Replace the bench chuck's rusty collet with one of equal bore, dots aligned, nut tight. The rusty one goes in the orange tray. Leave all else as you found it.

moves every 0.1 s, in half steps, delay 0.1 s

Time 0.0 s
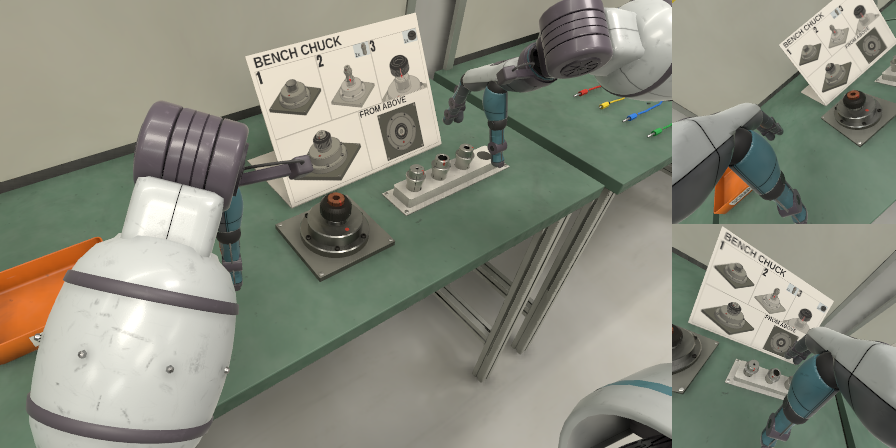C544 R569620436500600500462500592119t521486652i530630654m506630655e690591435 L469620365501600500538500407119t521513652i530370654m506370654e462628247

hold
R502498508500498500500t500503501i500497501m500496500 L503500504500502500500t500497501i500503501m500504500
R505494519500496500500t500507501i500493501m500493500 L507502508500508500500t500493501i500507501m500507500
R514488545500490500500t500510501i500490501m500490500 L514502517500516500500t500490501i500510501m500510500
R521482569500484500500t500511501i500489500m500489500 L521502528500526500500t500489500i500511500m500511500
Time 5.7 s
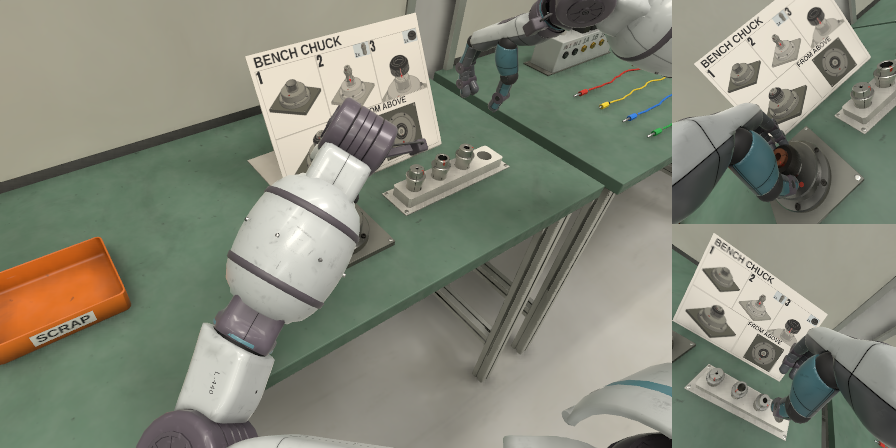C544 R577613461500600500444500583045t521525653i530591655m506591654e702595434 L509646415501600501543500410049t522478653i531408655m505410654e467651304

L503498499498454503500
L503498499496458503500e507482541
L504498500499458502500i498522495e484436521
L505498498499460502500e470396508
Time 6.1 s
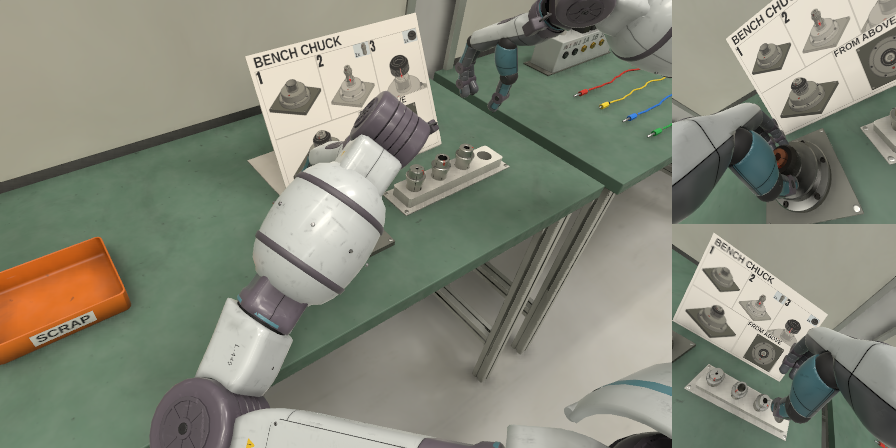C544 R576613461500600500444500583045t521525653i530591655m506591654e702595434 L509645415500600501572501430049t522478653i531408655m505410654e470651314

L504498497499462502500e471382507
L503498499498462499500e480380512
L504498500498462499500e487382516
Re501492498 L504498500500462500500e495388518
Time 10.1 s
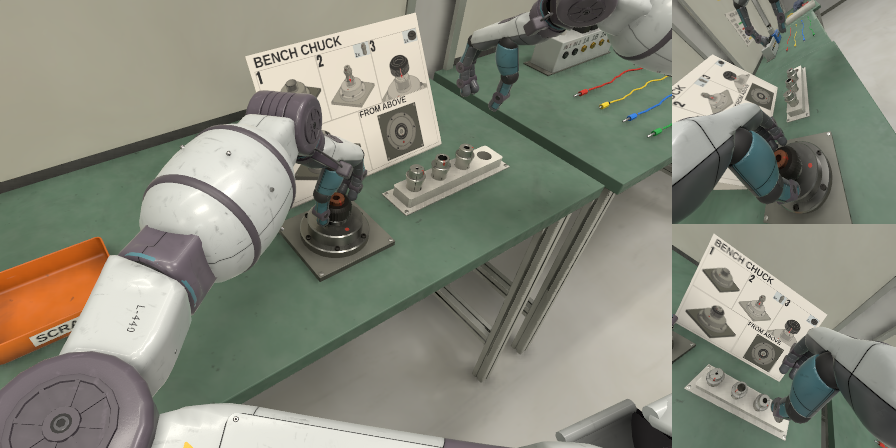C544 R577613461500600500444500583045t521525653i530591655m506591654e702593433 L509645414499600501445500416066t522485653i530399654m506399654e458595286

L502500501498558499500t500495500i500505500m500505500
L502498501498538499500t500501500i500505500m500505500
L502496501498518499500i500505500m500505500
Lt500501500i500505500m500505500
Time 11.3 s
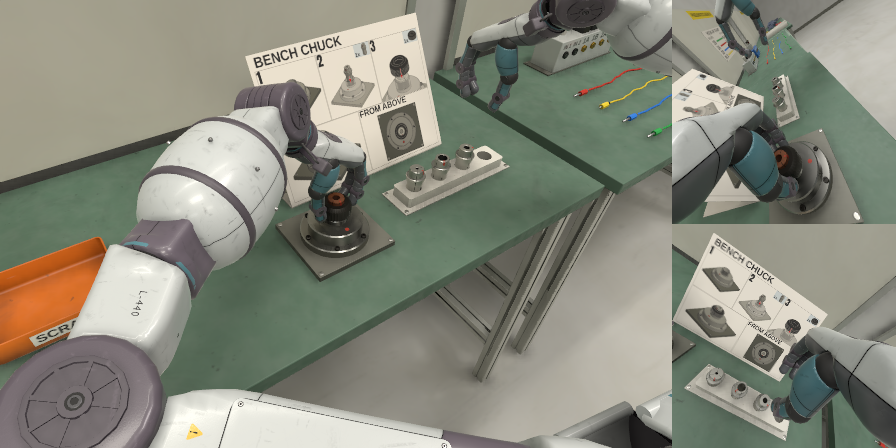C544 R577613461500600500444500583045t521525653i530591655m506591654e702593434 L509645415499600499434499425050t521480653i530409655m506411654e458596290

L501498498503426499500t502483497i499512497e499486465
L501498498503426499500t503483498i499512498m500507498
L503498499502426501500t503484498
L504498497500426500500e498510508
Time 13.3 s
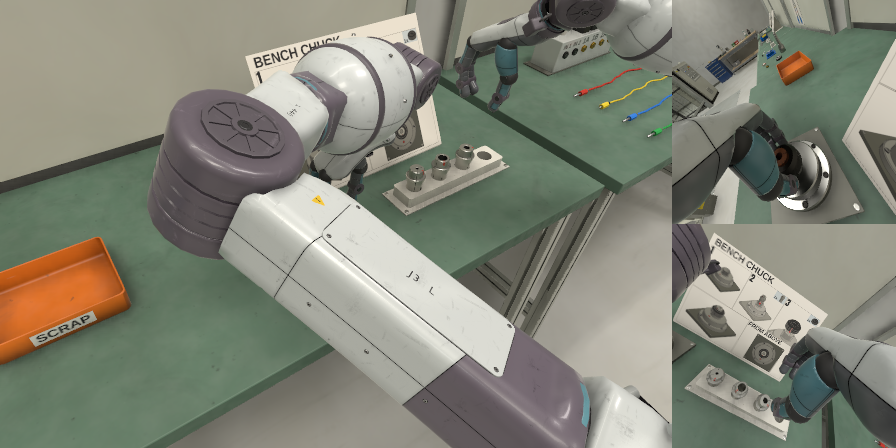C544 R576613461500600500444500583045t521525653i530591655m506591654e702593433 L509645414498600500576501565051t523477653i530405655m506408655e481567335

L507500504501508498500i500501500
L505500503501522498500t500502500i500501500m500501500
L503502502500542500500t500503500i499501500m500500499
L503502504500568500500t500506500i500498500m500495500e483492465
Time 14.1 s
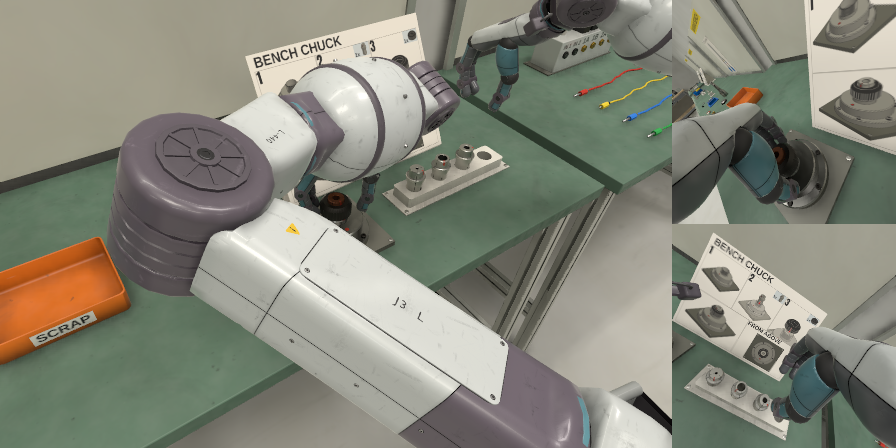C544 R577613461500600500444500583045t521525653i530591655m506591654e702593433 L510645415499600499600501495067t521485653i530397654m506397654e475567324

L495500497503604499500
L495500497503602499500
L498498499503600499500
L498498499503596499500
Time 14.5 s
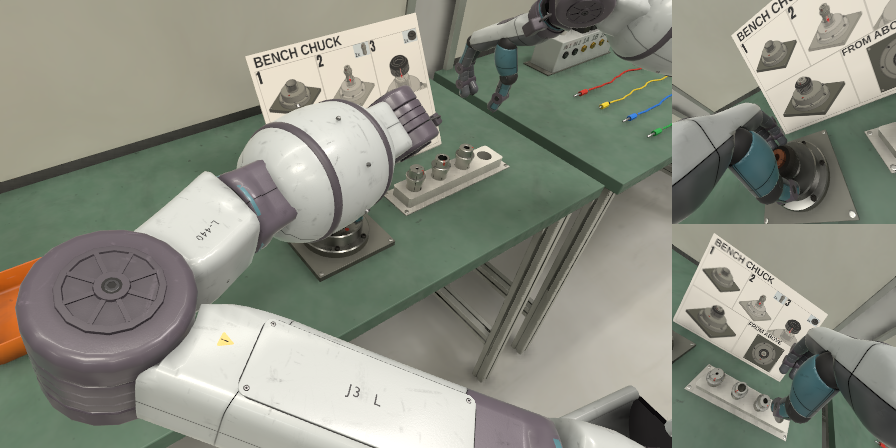C544 R576613461500600500444500583045t521525653i530591655m506591654e702593433 L509645414499600499575500434066t522485653i530399654m506398655e464579303

L498498499504590497500e480538418
L497500501502584497500m500501499
L497498501502578497500
L497500501502574497500
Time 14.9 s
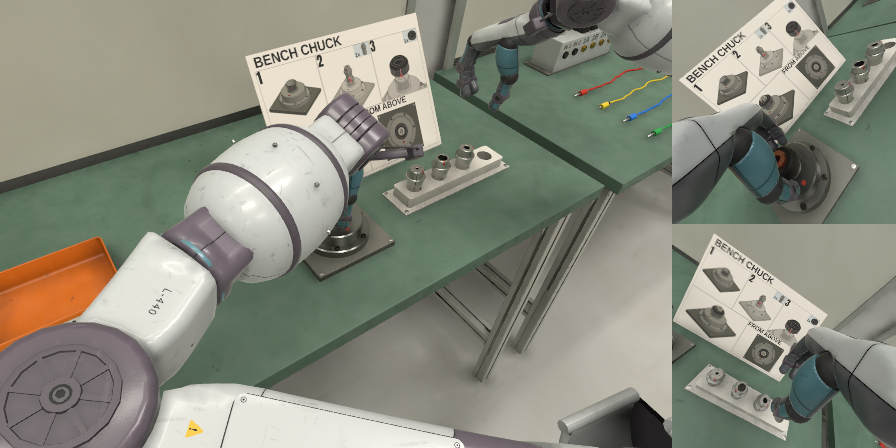C544 R577613461500600500444500583045t521525653i530591655m506591654e702593433 L510645414498600499512499401066t522485653i530399654m506399655e459587287

L497498501502572497500
L497500501502572497500
L497500501501572498500
L499502502499572497500t500497500i500503500m500502500
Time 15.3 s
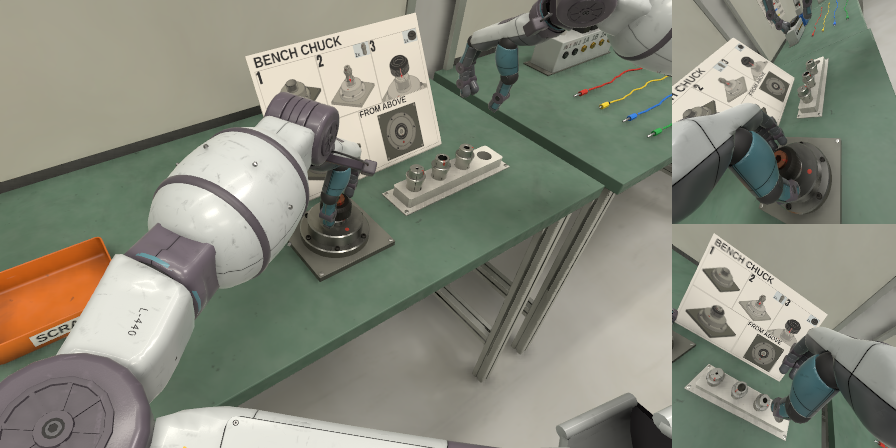C544 R577613461500600500444500583045t521525653i530591655m506591654e702593433 L510645414499600500460500408066t522485653i530399654m506399654e458592284

L501502503499576497500t500495500i500505500m500504500
L501500503498572499500t500495500i500505500m500505500
L499500502498554499500t500496500i500505500m500504500
L502500501498534499500t500501500i500505500m500504500
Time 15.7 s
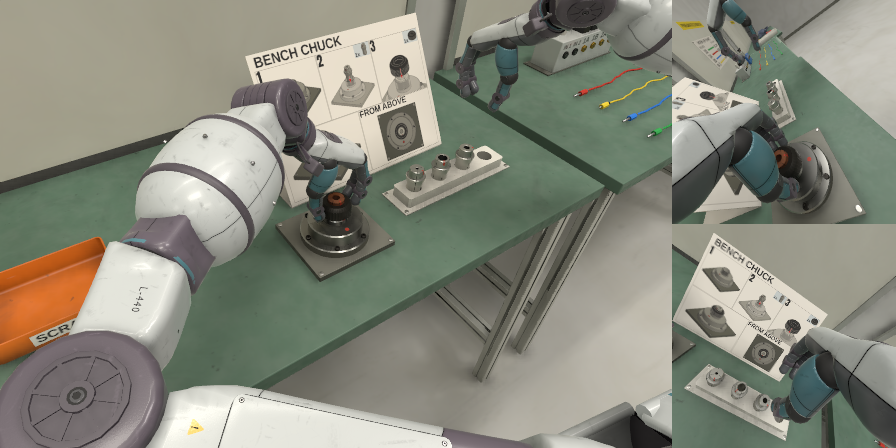C544 R576613461500600500444500583045t521525653i530591655m506591654e702593433 L509645414499600501420500440058t522482653i530403654m506403654e458596291

Li500505500m500504500
Li500504500m500504500
L500498500i500504500m500504500
Li500499500m500504500
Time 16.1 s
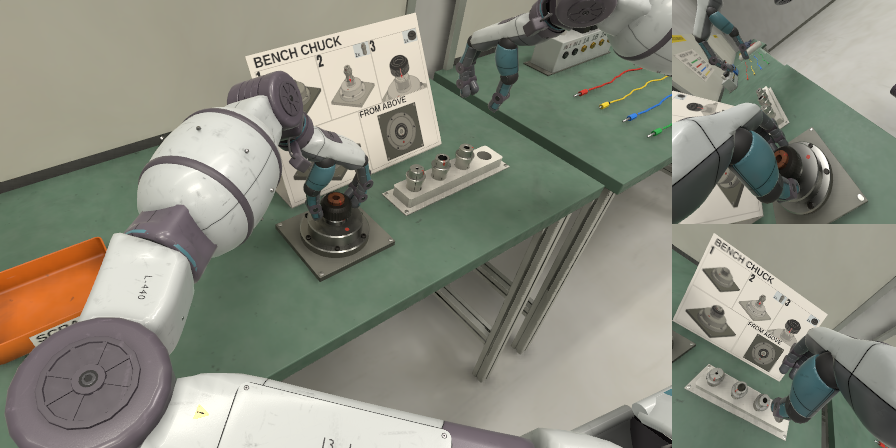C544 R577613461500600500444500583045t521525653i530591655m506591654e702593433 L510645415500600500414500448055t522483653i530408654m506408654e459597295

L500500500500496500500m500504500
L500500500500480500500m500504500
L498500499500460500500t500498500i500501500m500499500e497492469
L498498499501440498500t500491500i500505500m500501500
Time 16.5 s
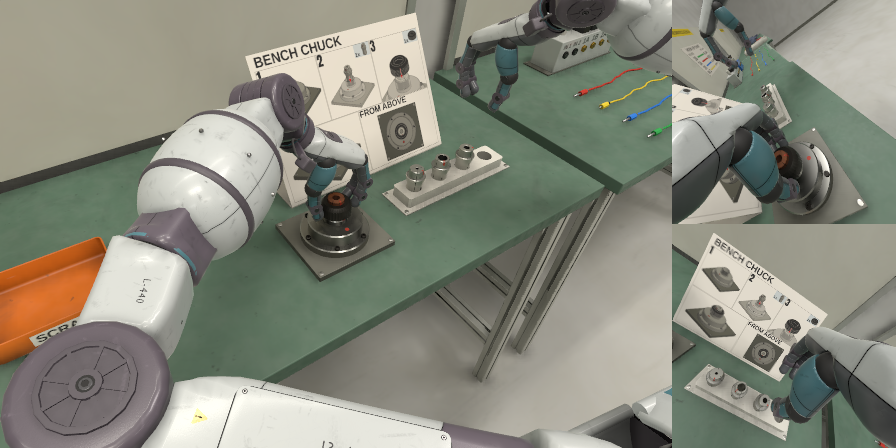C544 R577613461500600500444500583045t521525653i530591655m506591654e702593433 L510645415500600500418500443054t522483653i530407654m506411654e459597294

L499498497501430498500t500485499i500509499m500503499
L501498498502426501500t501482498i499511498m500506498e498480458
L503498499502426501500t502485498
L503498499502426501500t503483498i499513498m501509498
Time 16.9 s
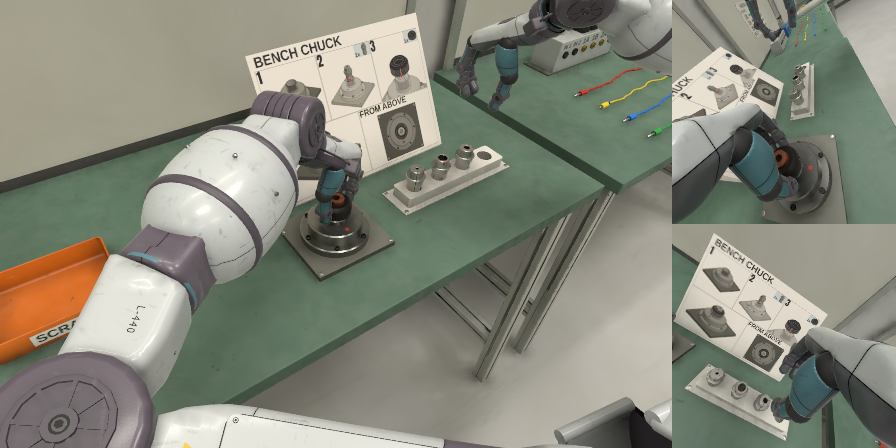C544 R576613461500600500444500583045t521525653i530591655m506591654e702593433 L509645414500600499459499409050t520480653i530408655m505410654e458594286

L503498499503426499500i500512498e499506497
L503498499502424501500
L503500499502422501500
L505500498502416501500
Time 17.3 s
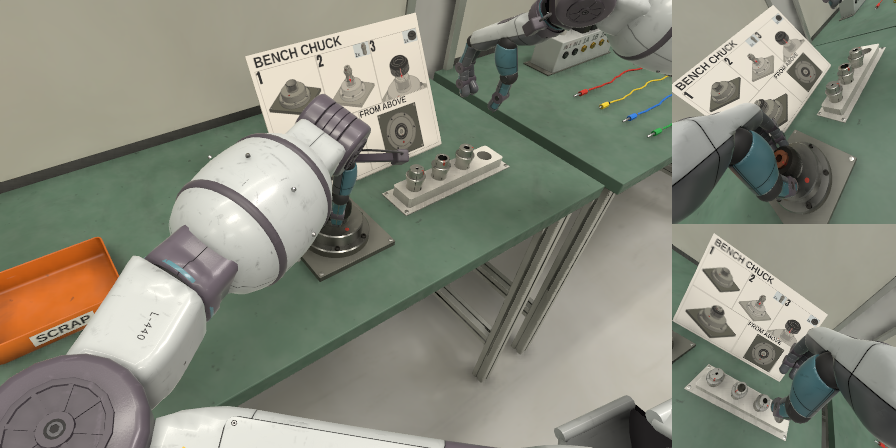C544 R576613461500600500444500583045t521525653i530591655m506591654e702593433 L509645415500600500512500401049t520480653i530409655m506410655e458594285

L505500498500412500500
L507500499499406502500
L507500499499400502500e529468608
L509500500499398502500
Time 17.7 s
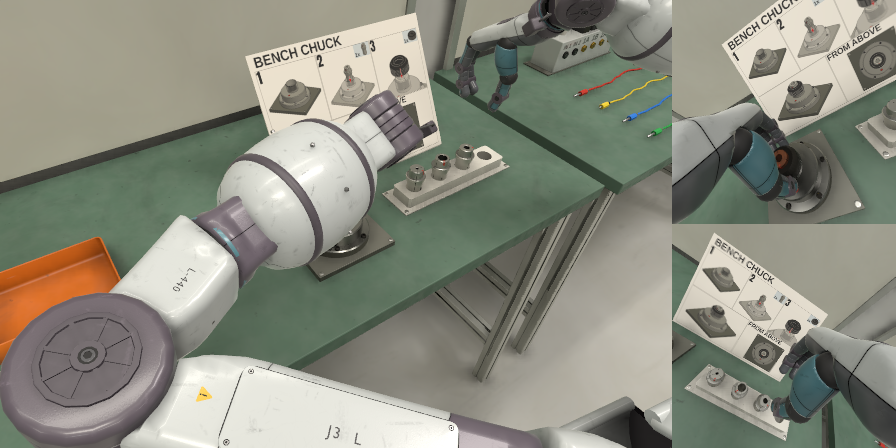C544 R576613461500600500444500583045t521525653i530591655m506591654e702593433 L509645414500600501571500429049t520479653i531409655m506410655e460591297

L509500500497398501500e542472617
L511502501495398502500e550446611
L511502501495396502500e563420604
L511502501496396503500t504485498i499514498e567416590
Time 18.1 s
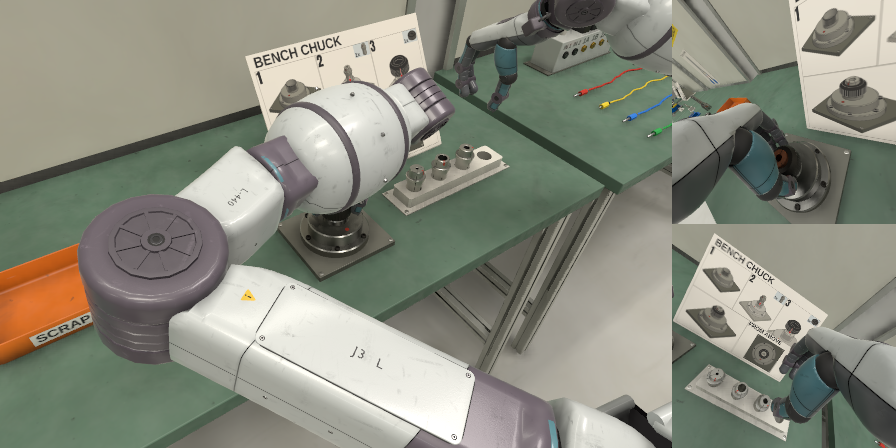C544 R576613461500600500444500583045t521525653i530591655m506591654e702593433 L508645414500600501599500487049t520478653i531408655m506409655e467583318

L510502503497400501500e561434575
L510502503497418501500e552450559
L509502505498440499500t501490498i499511498m500508498e538464539
L507502504498468499500t500497500i500504500m500503500
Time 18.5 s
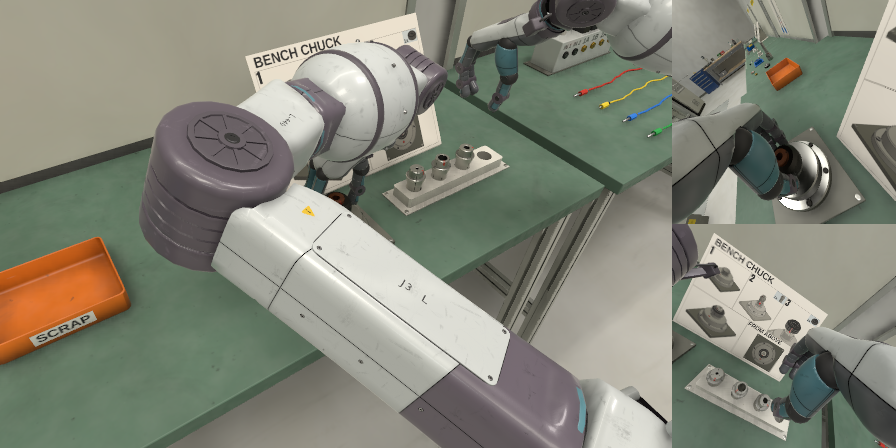C544 R576613461500600500444500583045t521525653i530591655m506591654e702593433 L509644414498600501581501558049t523477653i531406655m506409655e478569333

Lt499501500i500501500m500499500
L507502504499502497500i500499500
L505502503499512497500t499501500
L503504502500530500500t499502500i500501500m500500499
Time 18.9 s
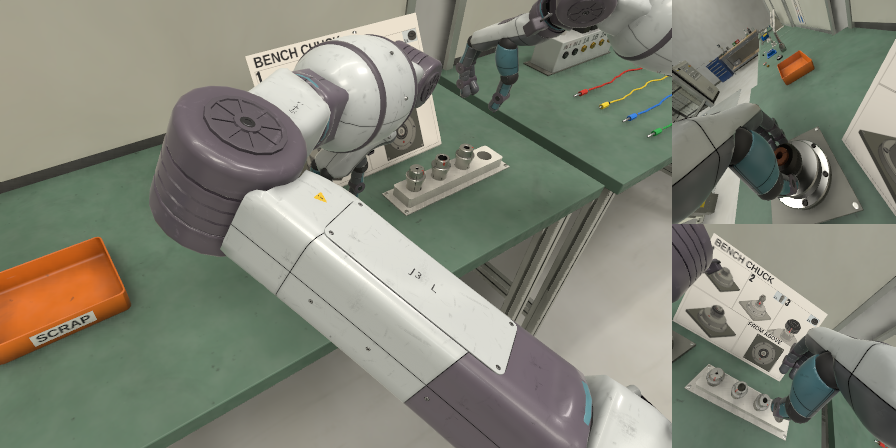C544 R577613461500600500444500583045t521525653i530591655m506591654e702593433 L509644414499600500576501565053t523478653i531403655m505406655e481567335

L503502502500550500500t500504500i500500499m500499500
L503502502501576498500t499506500i500497500m501494500e479492456
L502500501501594498500t499506500i499496499m501492499
L502498501502604501500m501493499
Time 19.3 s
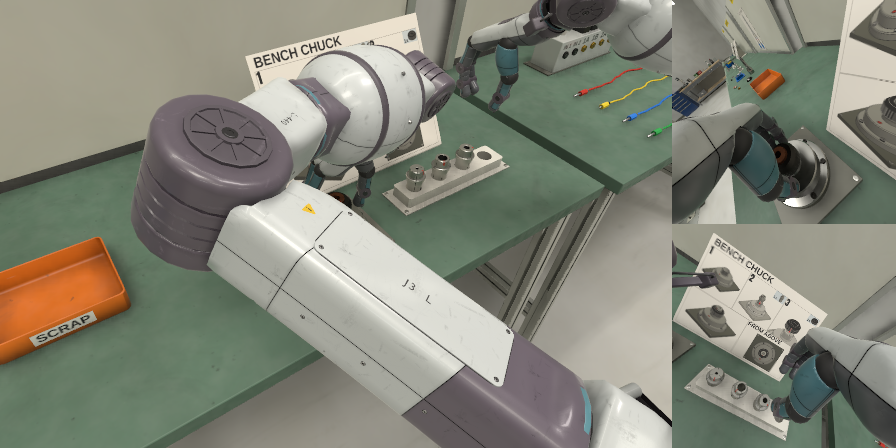C544 R577613461500600500444500583045t521525653i530591655m506591654e702593433 L509645414499600499594501535059t522481653i531400655m505403655e478566330

L500498500502606501500m500497499e440550407
L498500499503604499500i500501500m500501500e431582395
L495502497503604499500e435598390
L495500497503604499500
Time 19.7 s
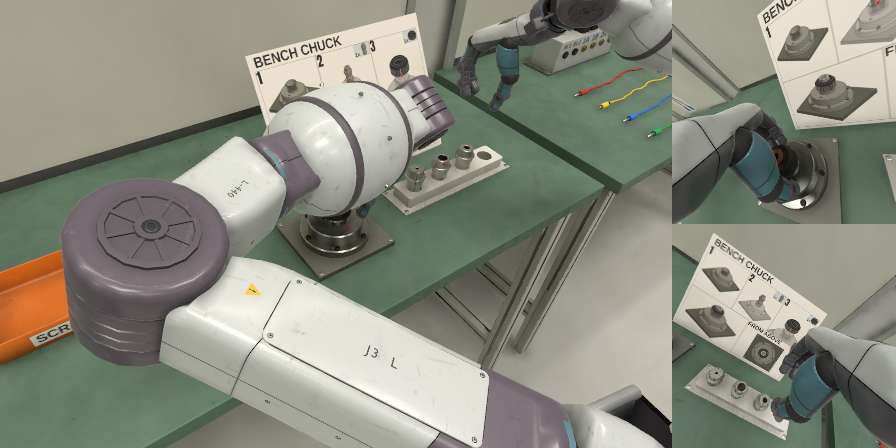C544 R577613461500600500444500583045t521525653i530591655m506591654e702593433 L510645415499600499588501453067t522485654i530398654m506398654e468575312

L496498495503602499500
L497498496502596497500
L498500499502588497500
L497500501502582497500e490524444
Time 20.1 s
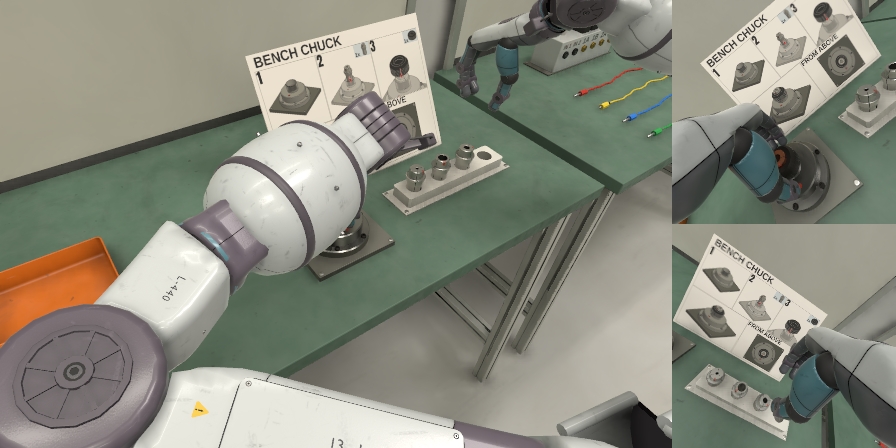C544 R577613461500600500444500583045t521525653i530591655m506591654e702593433 L510645414498600499542500409066t522485654i530399655m506399654e460588292

L496502503502578497500
L497500501502576497500
L497500501502574497500
L497500501501572498500e499510506
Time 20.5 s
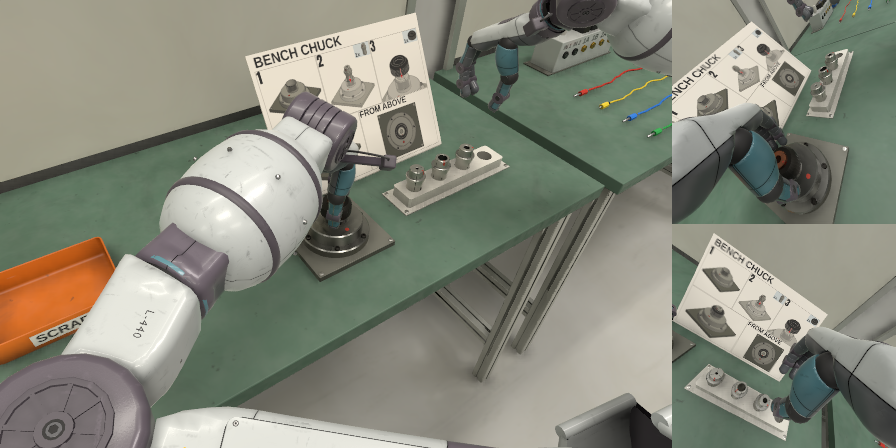C544 R577613461500600500444500583045t521525653i530591655m506591654e702593433 L510645414499600500479500402066t522485654i530399655m506399654e458593284

L499502502501572498500t500499500i500501500m500501500
L499502502499574497500t500496500i500505500m500504500
L500504500498576499500t500495500m500505500
L499502502498564499500i500505500m500505500e507510550
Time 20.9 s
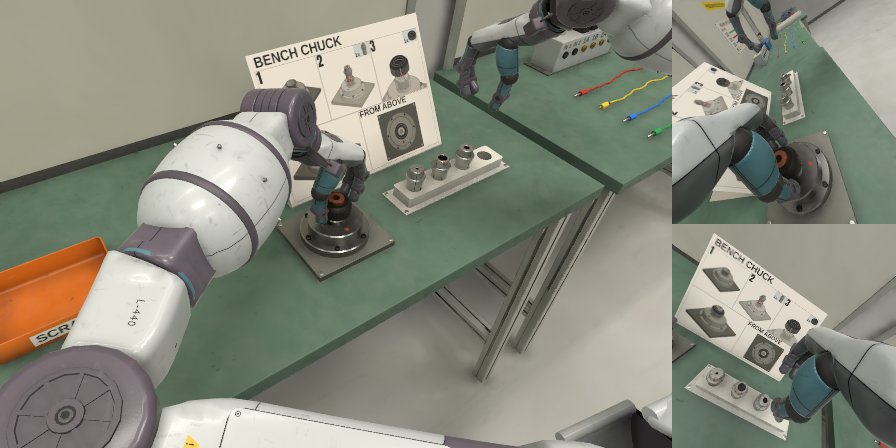C544 R577613461500600500444500583045t521525653i530591655m506591654e702593433 L510645414499600501437500422064t522485654i530400655m506400654e458595288

L501500503498544499500t500496500i500505500m500505500
L502500501498524499500t500501500i500505500m500505500
Li500505500m500505500
Li500501500m500505500
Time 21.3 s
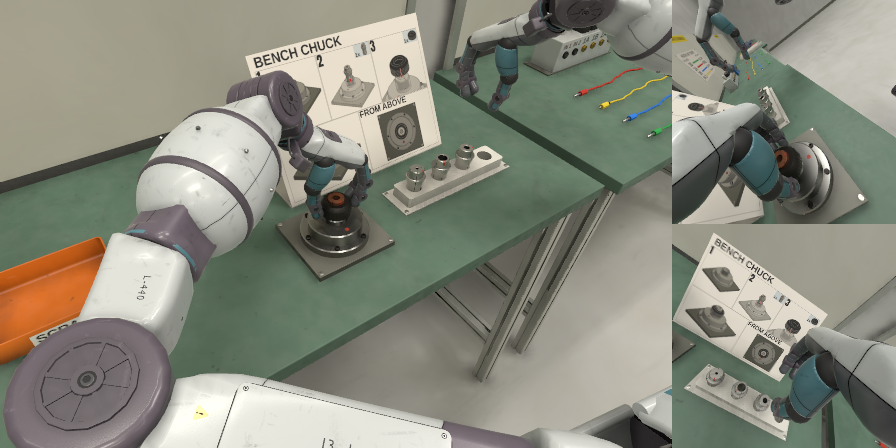C544 R577613461500600500444500583045t521525653i530591655m506591654e702593433 L510645415500600501414500449055t522482654i530407655m506407654e459597295

Lm500505500
Li500499500m500505500
L498500499500488500500t500497500i500501500m499500500
L498500499500470500500t500491499i500506499m500501499
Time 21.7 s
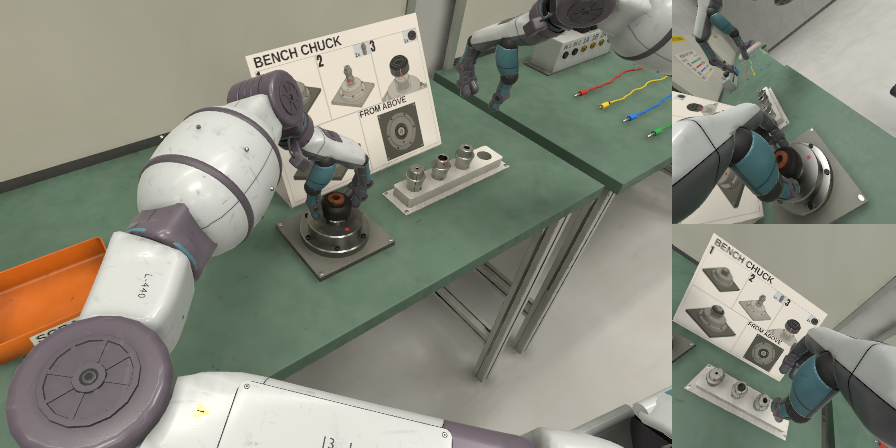C544 R577613461500600500444500583045t521525653i530591655m506591654e702593433 L510645415500600500415500448054t522483654i530407655m506411655e459597295

L498498499500450500500t501484498i500510499m500503499e496488461
L501498498500434500500t501482497i500511498m500506498
L501498498503426499500t502484498
L501498498503424499500t502483498i499513498m500508498e500480463
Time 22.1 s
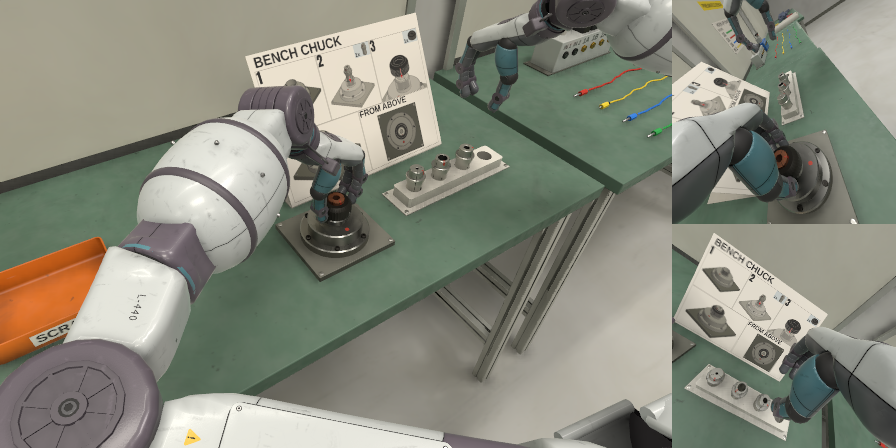C544 R576613461500600500444500583045t521525653i530591655m506591654e702593433 L509645415500600499441499419050t520480653i530409655m506410654e458595289

L501498498503426499500t503483498i499512498
L504498497502426501500e500494488
L504498497500426500500e498520508
L504498497500424500500e498528524
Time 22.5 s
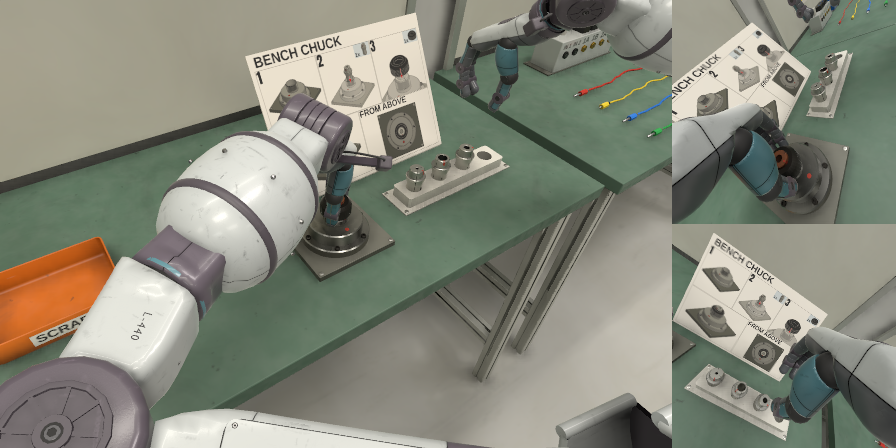C544 R577613461500600500444500583045t521525653i530591655m506591654e702593433 L509645415500600500485500401050t520480653i530409655m505410654e458593283

L504498497502418501500
L505498498501414503500
L507498499499408502500e516476582
L507500499499402502500
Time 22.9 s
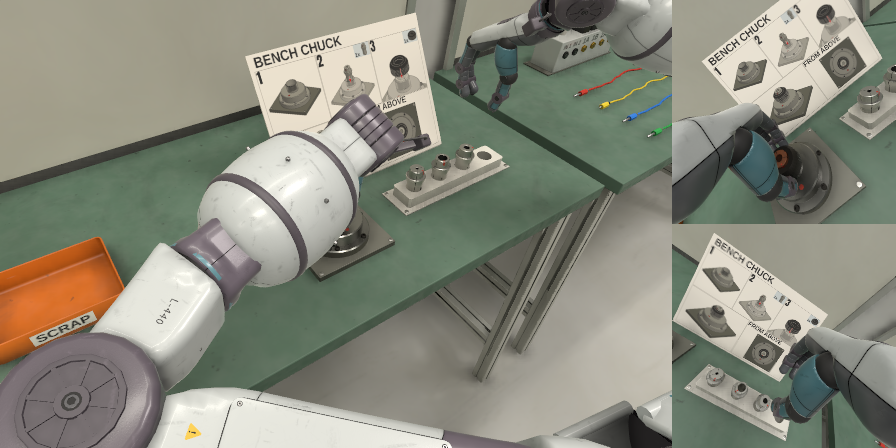C544 R576613461500600500444500583045t521525653i530591655m506591654e702593434 L509645415500600501542501409050t520479653i530408655m505410655e458595291

L507500499499400502500e531466609
L509500500497398501500
L511500501497398501500e549438612
L511500501496398503500e559414604
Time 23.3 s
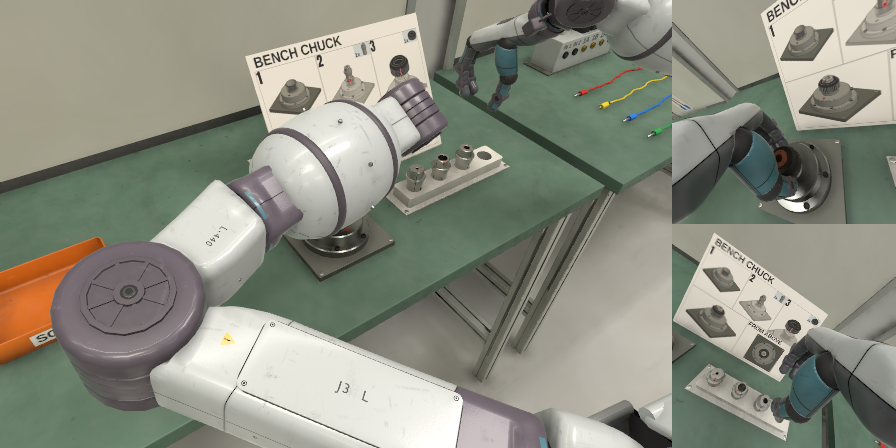C544 R576613461500600500444500583045t521525653i530591655m506591654e702593434 L508645414500600502592500460050t520479653i530408655m505410655e463590310

L511500501495398502500e568402595
L510500503496396500500e570414585
L510500503497408501500e559438567
L510500503497428501500t501485497i500515497m501509498e546456549
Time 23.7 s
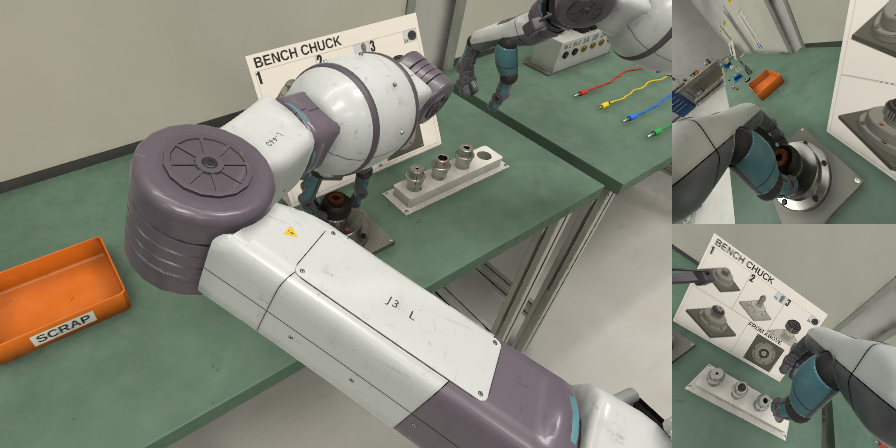C544 R576613461500600500444500583045t521525653i530591655m506591654e702593433 L508645414499600501591501542050t521477653i530406655m505409655e475572328

L509500505498454499500t500493499i500508499m500505499e529474530
Lt499500500i500501500m500501500e513490514
Lt499501500i499500500m499500500
L505502503499504497500t499502500i499501500m500500499
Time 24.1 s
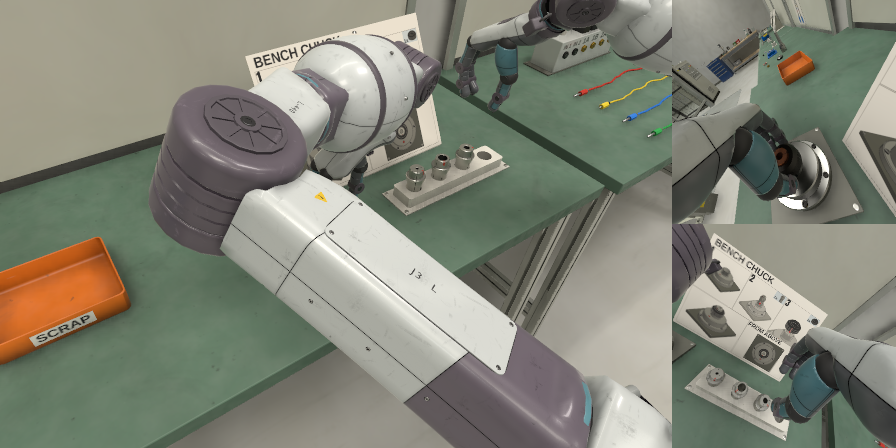C544 R576613461500600500444500583045t521525653i530591655m506591654e702593433 L509644414498600500576501565052t522477653i531404655m505407655e481566335

L505502503501518498500i499501500m500500499
L503502502500540500500t500502500i500501500
L503500502500564500500t500505500i500499500m501496500e483492465
L503500504501586498500t500507500i500496499m501492500
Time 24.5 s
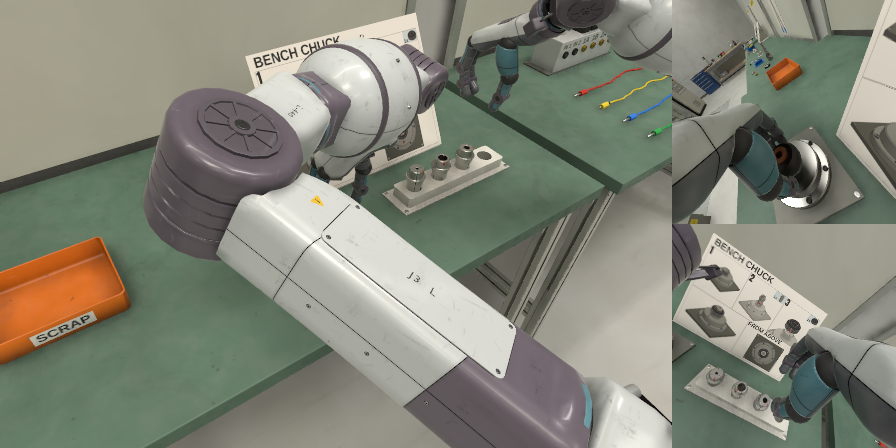C544 R577613461500600500444500583045t521525653i530591655m506591654e702593433 L509645414499600500584501554055t521479653i530401655m505405655e480566333

L501498503503600499500m501492500e463500427
L501500498502604501500t500503500i500497499m501494499e448530413
L499498497502606501500i501500500m501500500e432572400
L497500496501606498500i500502500m500502500e430596392
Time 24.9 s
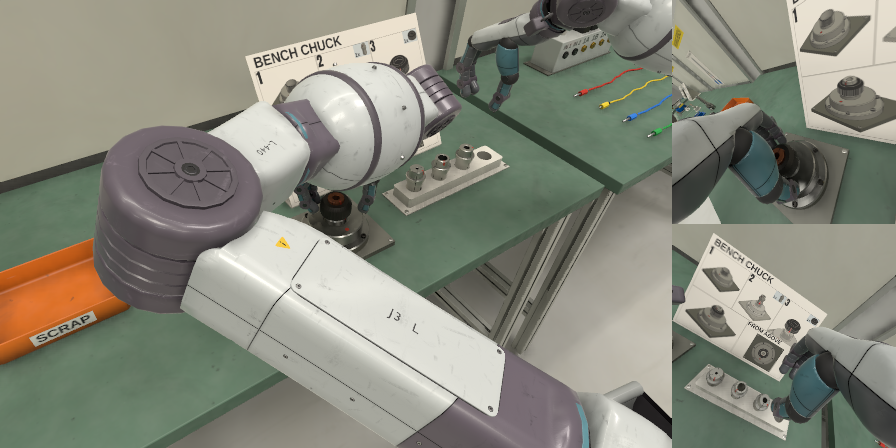C544 R577613461500600500444500583045t521525653i530591655m506591654e702593433 L510645415499600499598501480068t521485653i530397654m506396654e473568320

L495500497503604499500e440592386
L495500497503604499500
L497500498504600497500e469552396
L498498499504592497500
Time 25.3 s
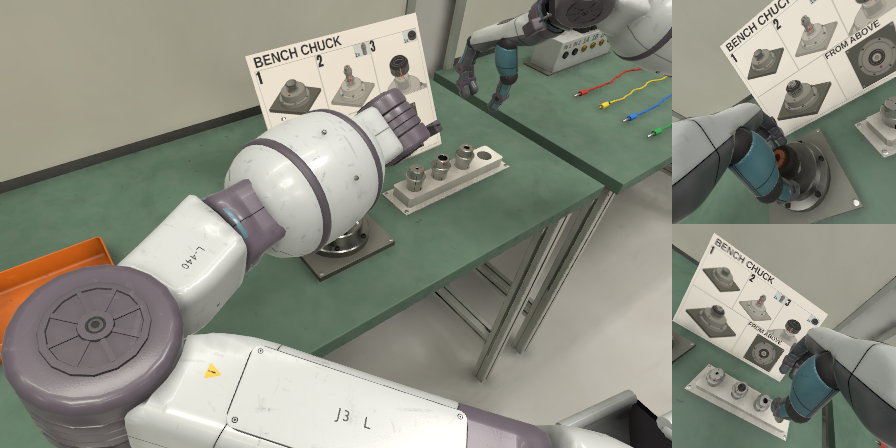C544 R576613461500600500444500583045t521525653i530591655m506591654e702593433 L510645414498600499564500423066t521485653i530399654m506398655e461585299

L498500499504584497500
L497500501502578497500e491524454
L496500503502574497500
L497500501501572498500
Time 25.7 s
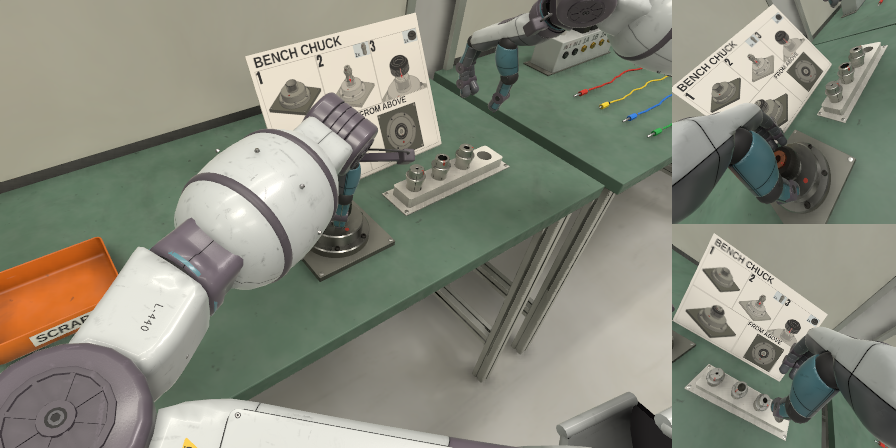C544 R576613461500600500444500583045t521525653i530591655m506591654e702593433 L510644414499600500500500400066t521485653i530399654m506398655e459591285

L497502501501572498500
L499500502499572497500e499512513
L499502502499574497500t500498500i500503500m500503500
L499502502499576497500t500495500i500505500m500505500
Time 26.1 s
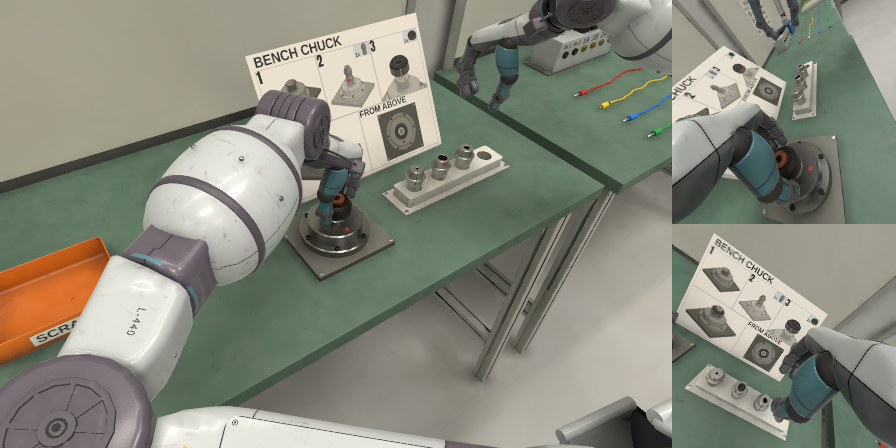C544 R577613461500600500444500583045t521525653i530591655m506591654e702593433 L510645414499600500456500410066t521485653i530399654m506398655e458594285

L499502502499574497500i500505500m500505500e505512549
L499500502498556499500t500496500i500505500m500505500
L502498501498536499500t500496500i500505500m500505500
Lt500501500i500505500m500505500
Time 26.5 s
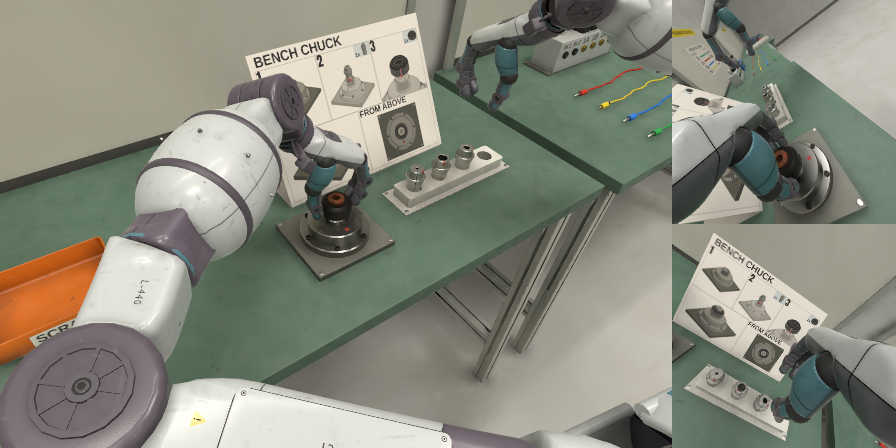C544 R576613461500600500444500583045t521525653i530591655m506591654e702593433 L509644414500600501417500445056t521482653i530405654m506405655e459596293

Li500504500m500505500
L500500500500502500500i500499500m500505500
Lm500505500
L500500500500500500500t500495500i500502500m500501500
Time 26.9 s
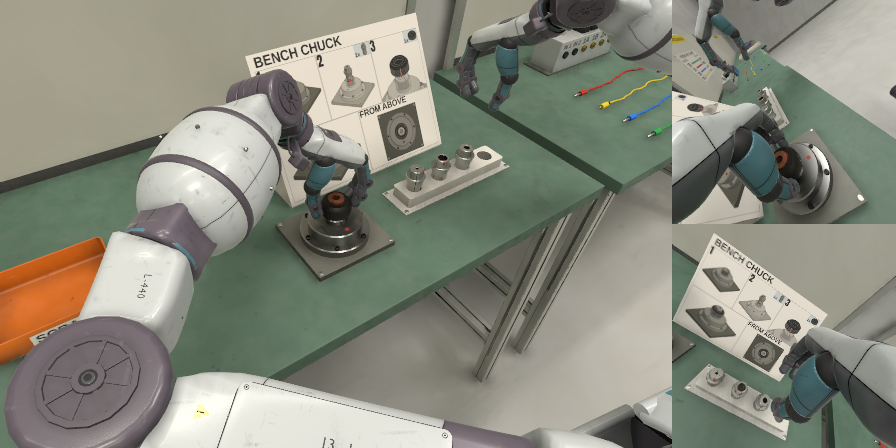C544 R577613461500600500444500583045t521525653i530591655m506591654e702593433 L510644414500600500414500449054t521483653i530407654m506410655e459597295

L500500500500496500500t501488499i500507499m500502499
L500500500500480500500t501482498i500511499m500504499
L500500500500462500500t501482497i500510498m500505498e497490469
L500500500500442500500t501482497i500512498m500507498
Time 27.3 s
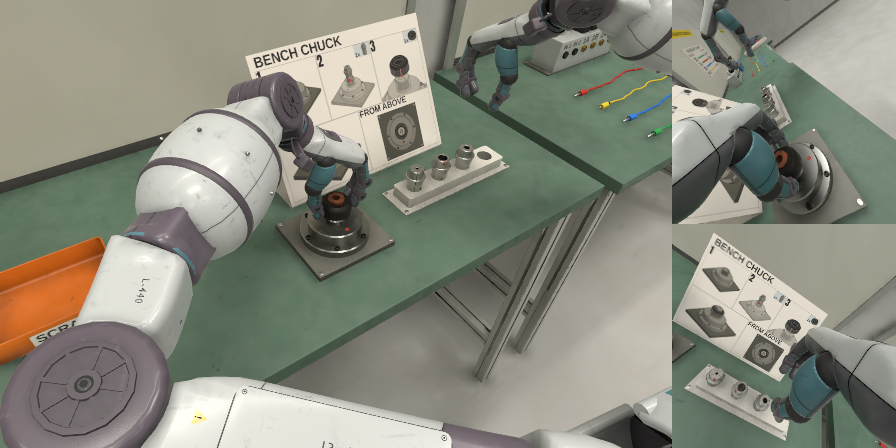C544 R576613461500600500444500583045t521525653i530591655m506591654e702593433 L510645414500600500420500441050t521480653i530409654m506410655e459597294

L500500500500430500500
L500498500502426501500e498482458
L501498498502426501500t503482498
L503498499502428501500
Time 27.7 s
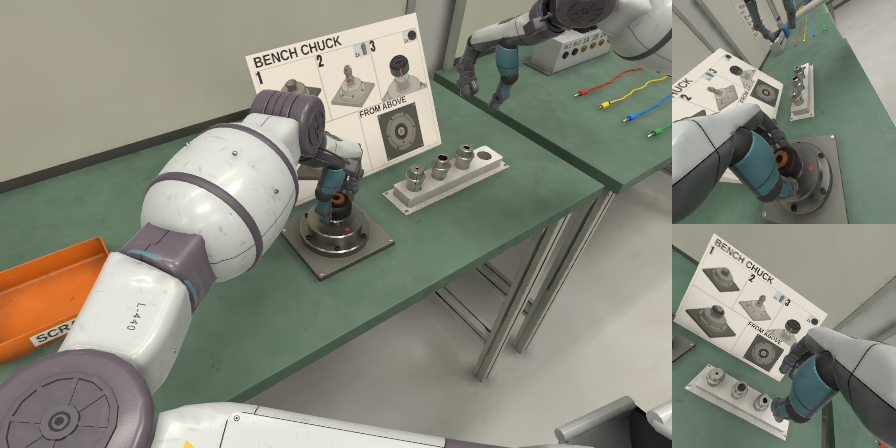C544 R577613461500600500444500583045t521525653i530591655m506591654e702593433 L509645415500600500458500409050t520480653i530409654m505411654e458594286

L503498499502426501500e499502497
L503498499502424501500e497514510
L503500499500422500500
L505500498500418500500
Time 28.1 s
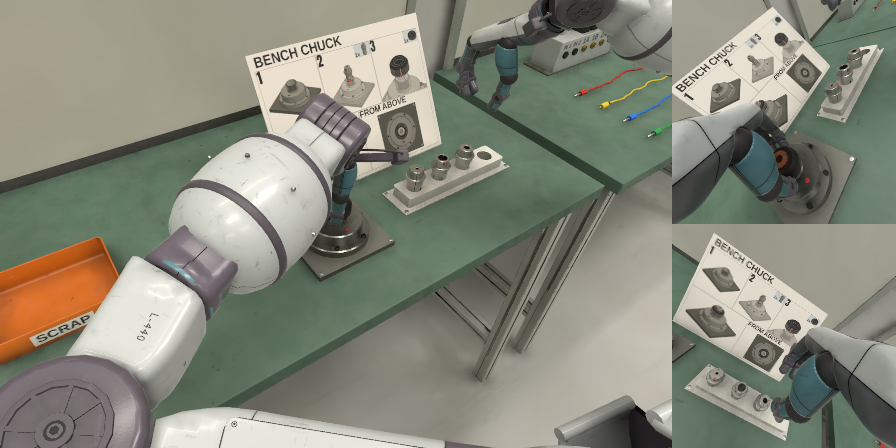C544 R576613461500600500444500583045t521525653i530591655m506591654e702593433 L509645415500600500511500401049t520480653i530409655m505411654e458594284

L505500498499414502500e512474564
L507500499499406502500
L507500499499400502500e528460602
L507500499497398501500t505484498i499513498m501508498
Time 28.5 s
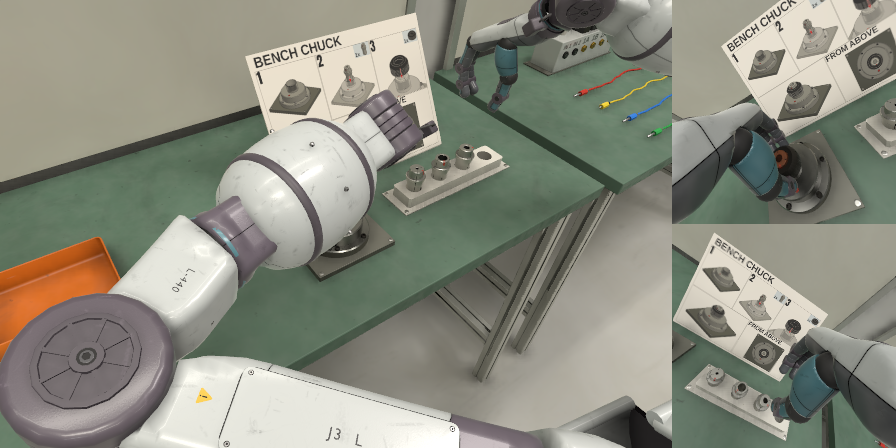C544 R576613461500600500444500583045t521525653i530591655m506591654e702593434 L509645414501600501563500422049t520479653i530408655m505410655e460590296

L509500500496398503500e540468616
L509502500495398502500e551452613
L511502501495398502500e562426603
L510502503496398500500e565428593
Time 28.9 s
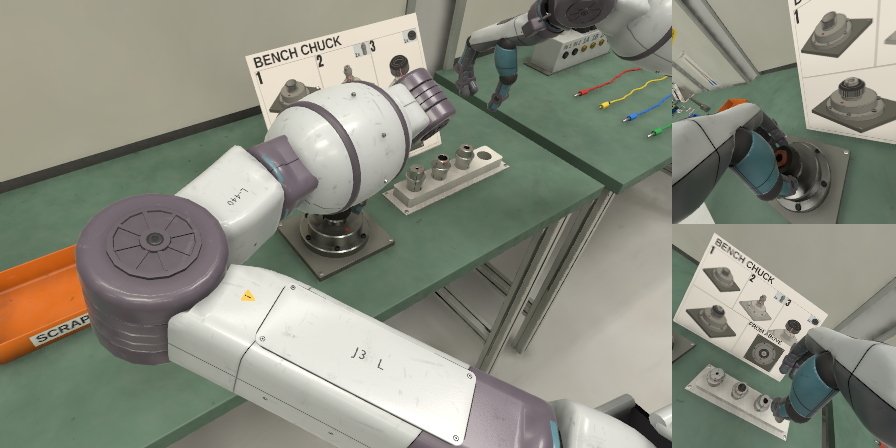C544 R576613461500600500444500583045t521525653i530591655m506591654e702593434 L508644414500600502600500495049t521478653i530407655m505409655e467582317

L510502503496400500500e564434582
L510502503496416500500e551452561
L510502503496436500500t501489498i499512498m501507498e540464543
L507502504498464499500t500496499i500505499m500503499e526474524
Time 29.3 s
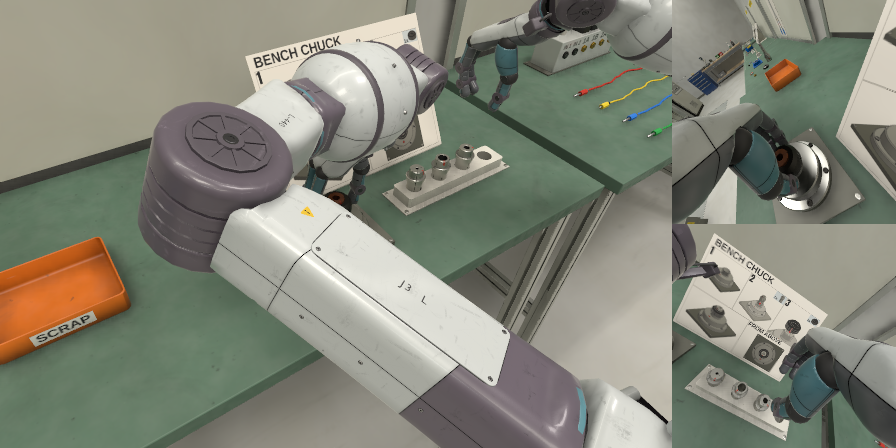C544 R576613461500600500444500583045t521525653i530591655m506591654e702593433 L509644414498600501585501553049t523477653i530406655m505409655e478569332

Lt499500500i500501500m499500500
L507502504499504497500t499501500i499500500m500499500
L505504503499510497500t499502500i500501500
L505502503499528497500t499502500i500501500m501500500
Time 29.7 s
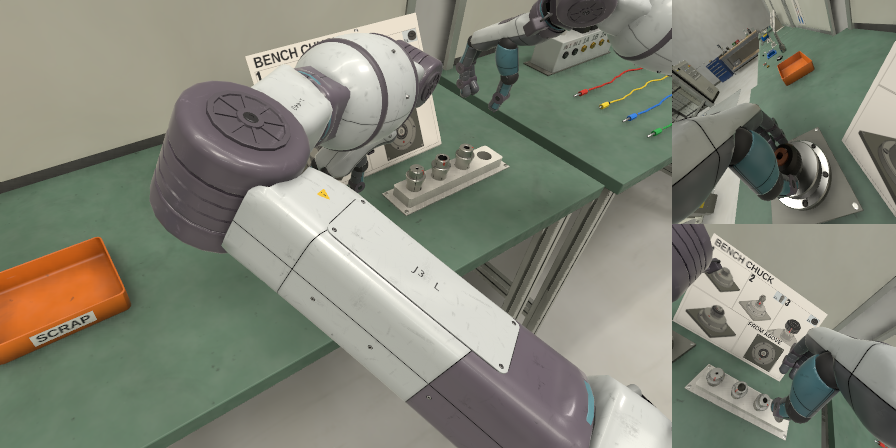C544 R577613461500600500444500583045t521525653i530591655m506591654e702593433 L509644414498600500577501564053t523478653i530403655m505406655e481566335

L503502502498548499500t500504500i500500499m500499500
L503500502500574500500t500506500i500497499m500494499e480494459
L503500502501594498500t499506500i499496499m501492499
L503498499501602498500i499496500m501493499
